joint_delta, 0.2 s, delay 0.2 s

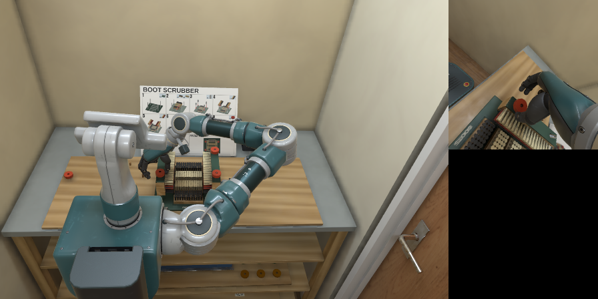R joints 109 46 -109 112 127 -53 -49, 432 -28 162, 1 0 -100, -18 98 0, 46, tips 9 13 124, 24 74 125, 6 74 126, -10 40 66, -22 39 60. Torso joints 683. Base. Camera -424 -153 996, 76 -9 -64, -6 -100 7

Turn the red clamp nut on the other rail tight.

R500451500496493528541493t511507499i500500500m500500500r500500500l500500500 B500500500
